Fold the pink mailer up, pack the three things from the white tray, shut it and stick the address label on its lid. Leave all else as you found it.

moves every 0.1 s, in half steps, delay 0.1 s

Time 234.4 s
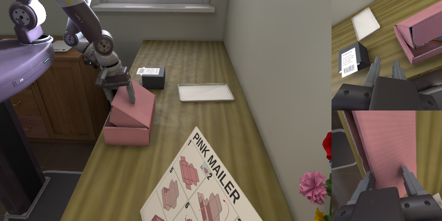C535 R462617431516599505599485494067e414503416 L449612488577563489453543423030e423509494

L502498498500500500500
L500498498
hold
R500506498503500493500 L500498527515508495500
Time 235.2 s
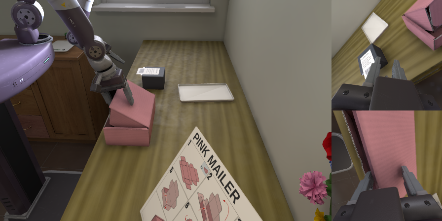C535 R460619431527596509596473494067e413503416 L450611504582557492448568448030e421512512

R494520499506496478500 L497494593559524481500
R496514499505498487500 L498494586556520484500
R498504498501500496500 L498494576552516487500
R500500498500500500500 L498496549537510490500
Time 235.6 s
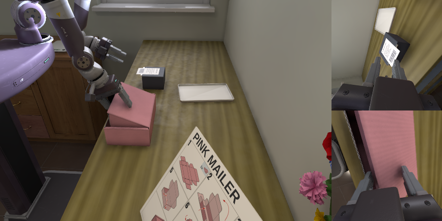C535 R459623431540591513592461494067e412506416 L450610524589546499454588492030e410516533

L498498519
hold
hold
hold
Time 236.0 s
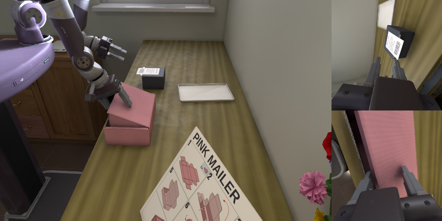C535 R459623431540591513592461494067e412506416 L450610528590544502456590503030e406518538

hold
hold
L497498496
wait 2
R500500498498500502510 L500502498502500498510
R494500499495502517507 L504522497501500494500
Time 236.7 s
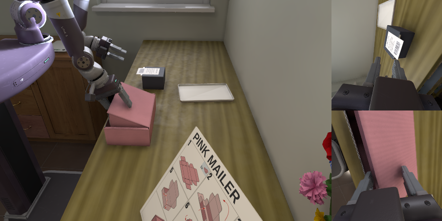C535 R459623431539591513592461494072e412506416 L450610528590543502457590503030e406518538

R488498502491502533500 L509544496500500490500
R488500502487502544500 L513554495499500488500
R488506502486502548500 L515556495499500486500e528590515
R488518502488502548500e544538515 L522550495499500488500e528578504
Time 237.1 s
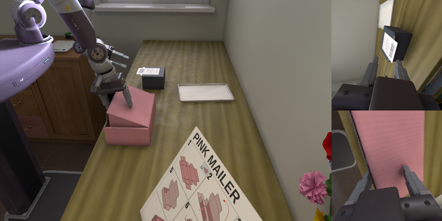C535 R458622431515599504599485495074e414505417 L452620528593536501464593503040e409531540

R488526501488500541500e546546517 L532540497500500490500
R492528500493500524500 L544524497
R494526499498500509500 L553510499
R495514497 L547500498
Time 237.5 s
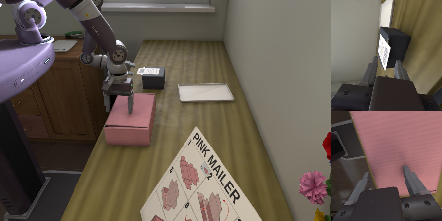C535 R456627432491600497599508494074e422513420 L461628527595530501470595502040e416544538

R495502497502504500500 L535498499
R497482496504526497500 L518498500
R501464496507552496500 L504498499
R510458490511562496500
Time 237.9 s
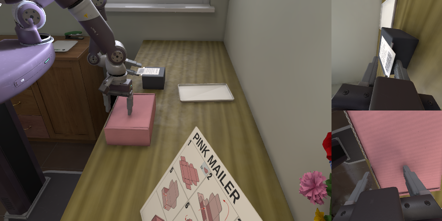C535 R457626432493600500598507480074e422513419 L468628528595531501469595502040e421543534

R515466485511564496500
R522476479512564498500
R530484475512564498500
R533488475512564499500
